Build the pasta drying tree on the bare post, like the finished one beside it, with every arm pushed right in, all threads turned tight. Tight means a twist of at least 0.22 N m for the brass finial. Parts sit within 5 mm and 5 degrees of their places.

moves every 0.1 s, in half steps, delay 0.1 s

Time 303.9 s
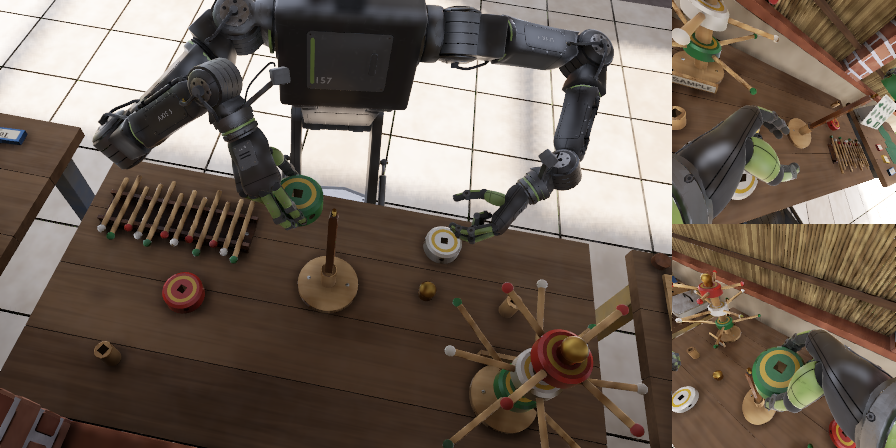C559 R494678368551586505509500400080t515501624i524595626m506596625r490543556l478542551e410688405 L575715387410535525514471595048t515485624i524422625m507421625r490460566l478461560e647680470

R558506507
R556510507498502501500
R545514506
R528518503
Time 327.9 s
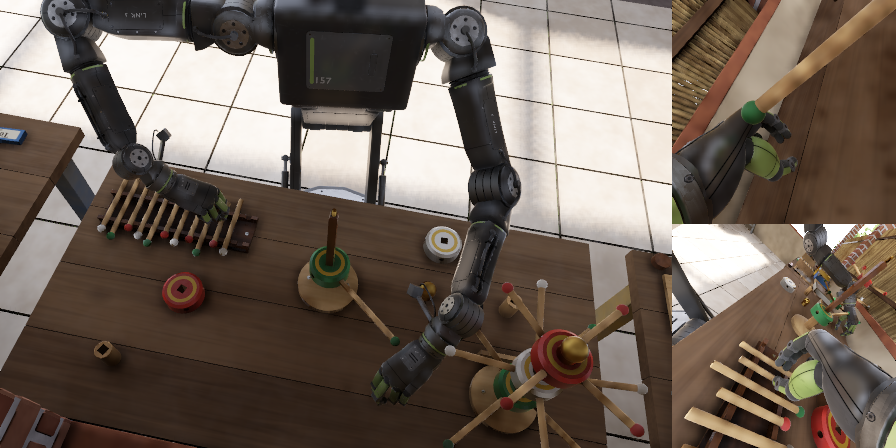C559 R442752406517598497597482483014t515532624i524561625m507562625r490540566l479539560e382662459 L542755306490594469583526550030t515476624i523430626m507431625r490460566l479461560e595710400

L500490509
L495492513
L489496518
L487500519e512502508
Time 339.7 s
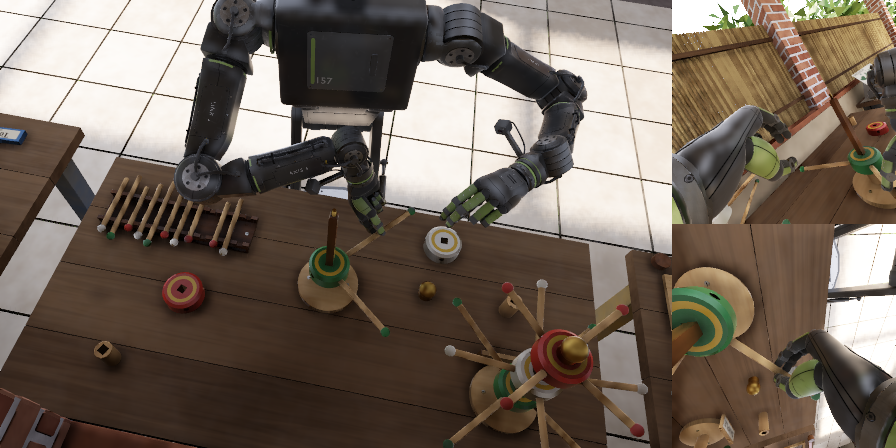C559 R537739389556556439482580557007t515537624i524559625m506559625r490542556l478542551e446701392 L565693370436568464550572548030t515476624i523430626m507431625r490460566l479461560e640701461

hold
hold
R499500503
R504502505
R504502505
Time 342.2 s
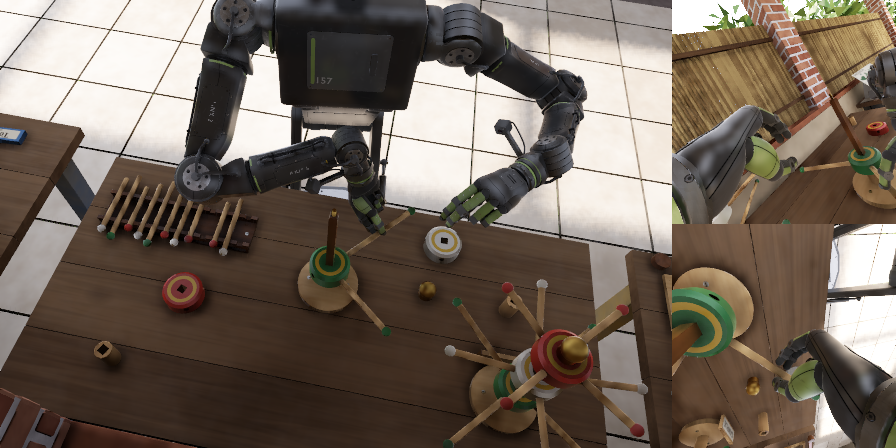C559 R537739390556556439482580557018t515530624i524563625m507564625r490540564l478540557e446701392 L565693370436568464550572548030t515476624i523430626m507431625r490460566l479461560e640701461

R491494509r500500502 L498520501511498495500
R480484514502502499500 L501540502526498490500
R467478519504504500500t500505500i500496500m500496500l501499501 L502560504537496485500
R448478515511512504500 L504568509546494479500e535404475
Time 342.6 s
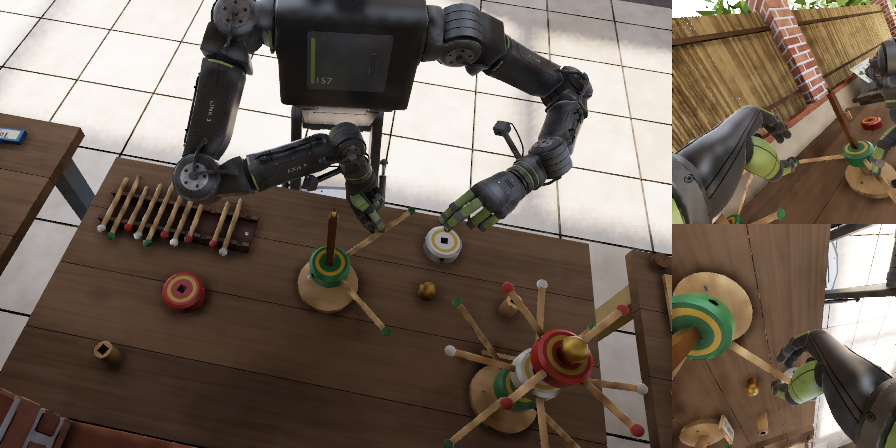C559 R535737391556556439482580557029t515525624i524569625m506570625r490540566l478540559e445701392 L565698371439574471553565555030t515476624i523430626m507431625r490460566l479461560e643696460

R428480502518524505500e449494512 L505568515551492477500e531392466
R410482490526534504500t500503500i500496500m500496500e429494523 L507558521548488476500
R396486484532542503500t500503500i500496500 L509552529547486474500
R389488483534546502500t500499500i500501500m500501500 L509546533547484474500
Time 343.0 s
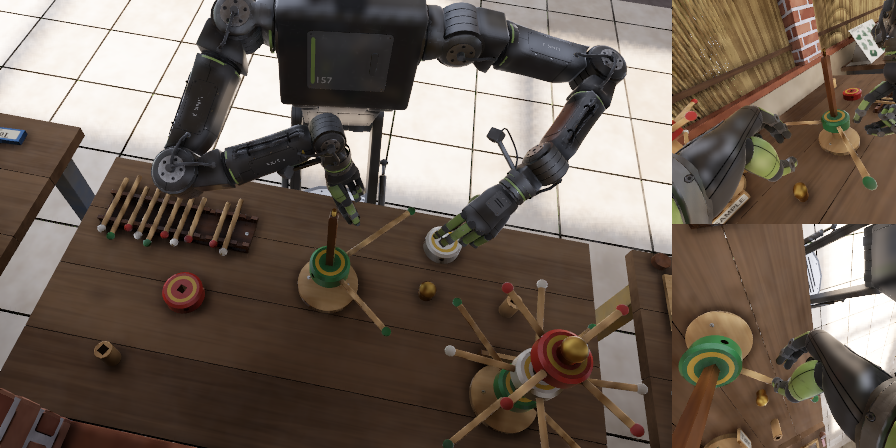C559 R520733392544566439490571570020t515530624i524565625m506565625r490540566l479539559e433699395 L567713374453588498557532576030t515476624i523430626m507431625r490460566l479461560e649677453

R390492484535548499500t500504499i500499500m500499500r500500499l500500499 L509540535547482474500
R391494488534550498500t500501500i500499500m500498500r500501500l500501500 L509536540550482475500
R390496491532550494500t500503500m500498500r500500499 L509534544550480475500
R393498496532550492500t500507498i499496499m500497499r500500498l500501498 L508530547550478475500
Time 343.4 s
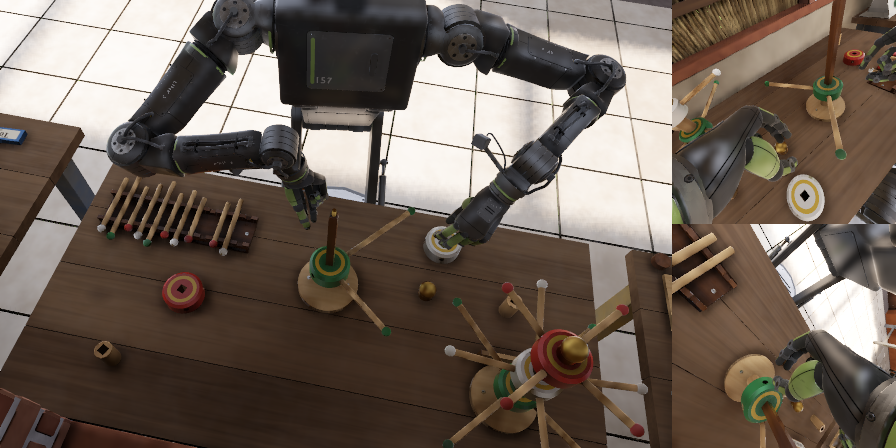C559 R495731389523581446519550584015t515533624i524563625m506563625r490540566l479539559e412694407 L570723383469591527549491587030t515476624i523430626m507431625r490460566l479461560e647681448

R394502500529552491500t500498500i500501500m500501500r500500501l500500501 L506526548550478475500
R396506503528552489500t500502500i500499500m500499500r500501500l500499500 L507524549551478477500
R397510510525552488500t500505499i500497499m500497499r500501498l501500499 L505522550552476479500
R399516515523554487500t501510497i499495498m500495498r500500497 L504520551551476481500
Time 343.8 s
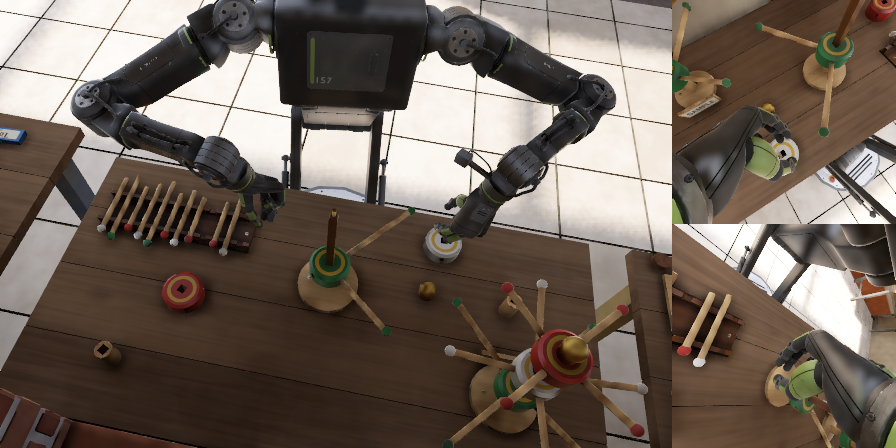C559 R470731390511591460555528579012t515534623i523561625m506562625r490540566l478539559e393687427 L573729394478580555528451582030t515476624i523430626m507431625r490460566l479461560e644688442

R401520519523554487500t500496501i500501501m500501501r500499501l500500501 L501520550550476484500
R399524524525554487500r500500502 L499518551552474483500
R403528529525554487500r500500502 L496516550551474486500
R405534532525554487500 L491516548551472488500
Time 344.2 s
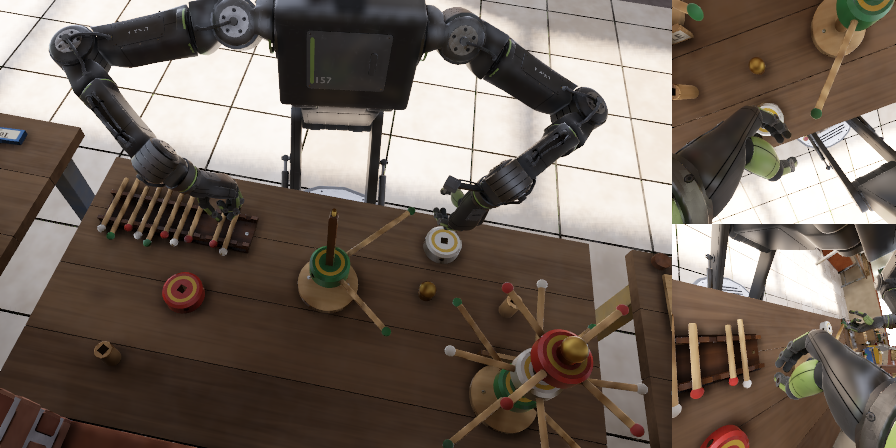C559 R448736394507596474585508553010t515536623i523560625m506561625r490540565l478539559e383673449 L573732406474557578505420560030t515476624i523430626m507431625r490460566l479461560e641693437

R407536536522552486500 L488516545550472488500e492510493
R407540538522552486500 L481514541550472490500e496504491
R410544539522550486500 L477514537549472491500
R421544538520546486500 L468514532546472495500
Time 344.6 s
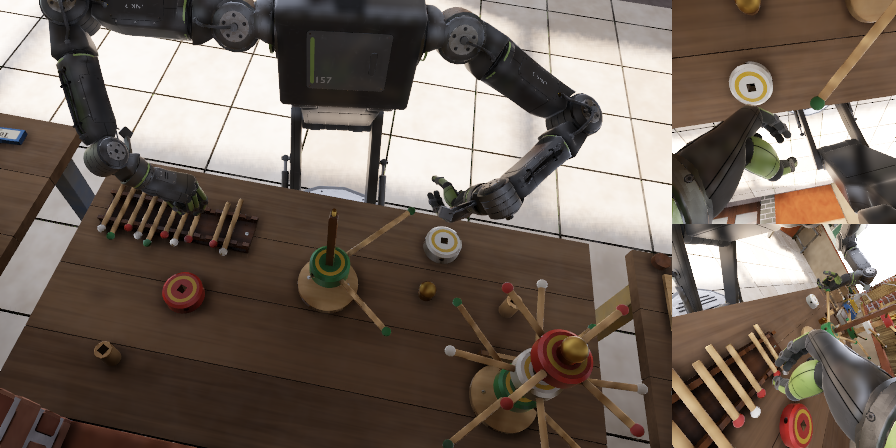C559 R427744403510599488599492514014t515533624i523561626m506562625r490540566l478539560e382658462 L570734417460527588488404524030t515476624i523430626m507431625r490460566l479461560e639695436

R436536533517538488500 L463514530540476495500
R457526522511524491500 L462512522529482496500
R479514512505512496500 L462508517517490499500
R494506505502506499500 L462508513
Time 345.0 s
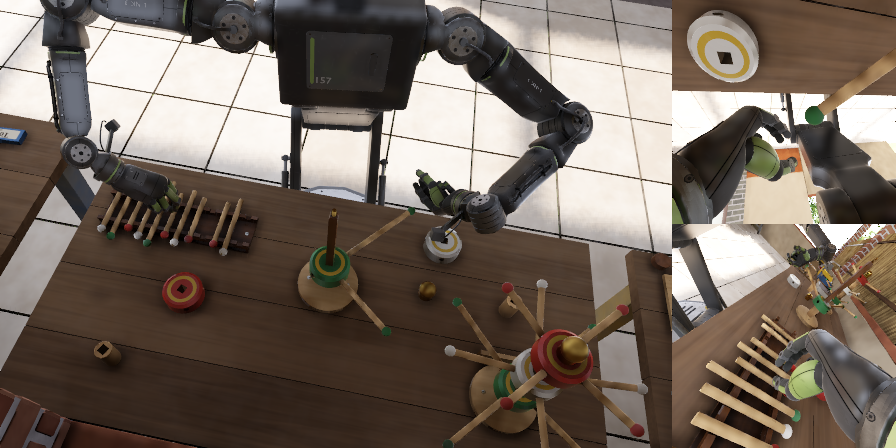C559 R413751410517599496597483485014t515533624i523561626m506562625r490540566l478539560e382655464 L561736423445503584483402492030t515476624i523430626m507431625r490460566l479461560e636701436

L464506512502498499500
L467506510
L472506511
L481504506
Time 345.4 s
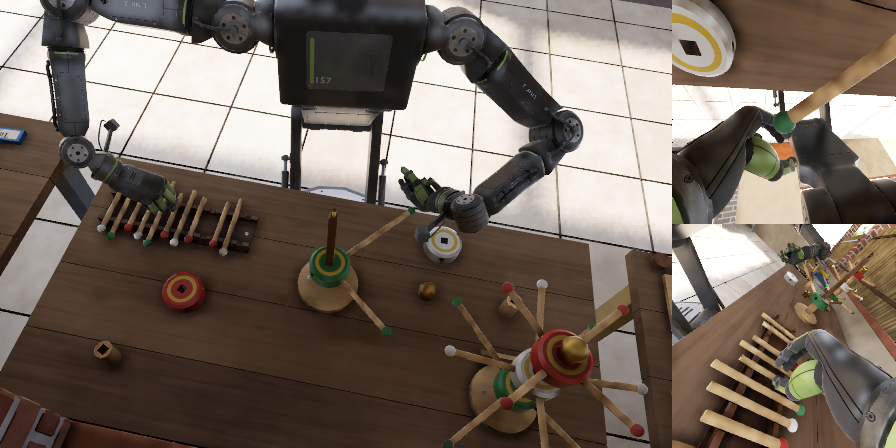C559 R412752411517599497597483482014t515533624i523561626m506562625r490540566l478539560e382655464 L553737426443500582483402488030t515476624i523430626m507431625r490460566l479461560e633705434

L490502502
hold
hold
hold
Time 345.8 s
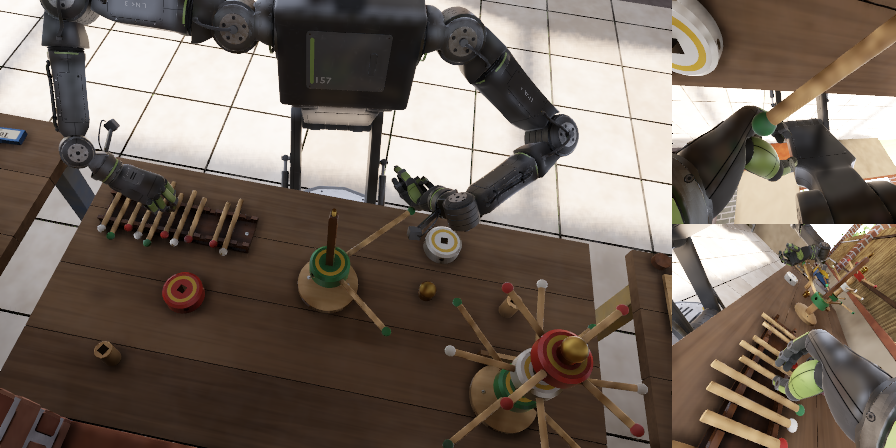C559 R412752411517599497597483482014t515533624i523561626m506562625r490540566l478539560e382655464 L550737427443500582483402488030t515476624i523430626m507431625r490460566l479461560e632707433

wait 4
R504500500
hold
hold
hold
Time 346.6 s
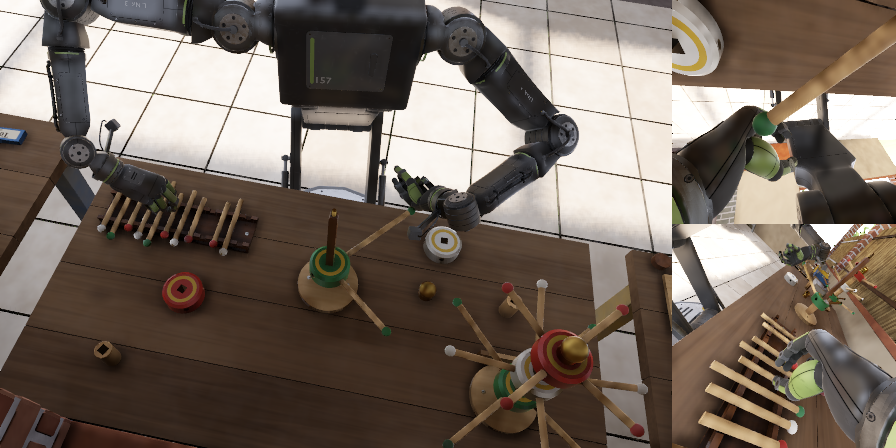C559 R412752411517599497597483482014t515533624i523561626m506562625r490540566l478539560e382655464 L550737427443500582483402488030t515476624i523430626m507431625r490460566l479461560e632707434

L497498497
L493494494
L489494490
L484496485
L482500484
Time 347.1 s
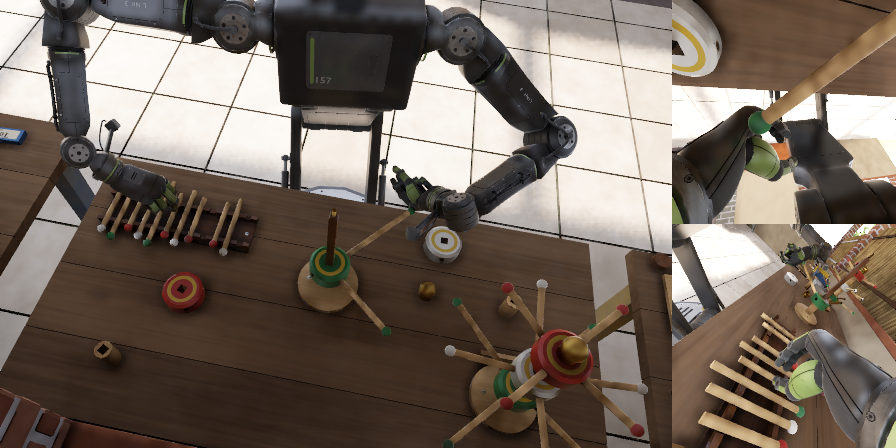C559 R412752411517599497597483482014t515533624i523561626m506562625r490540566l478539560e382655464 L549736425443500582483402488030t515476624i523430626m507431625r490460566l479461560e631708432

L483502488
L483504488
L480504485498502501500
L475504483
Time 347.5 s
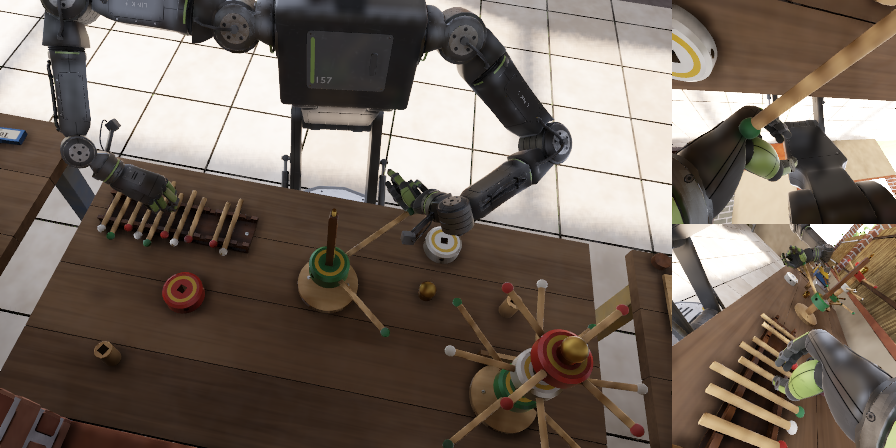C559 R413752411517599497597483482014t515533624i523561626m506562625r490540566l478539560e382655464 L546736423442500581483402488030t515476624i523430626m507431625r490460566l479461560e628710430

L475504483
L477504484
L478502486
L481502487
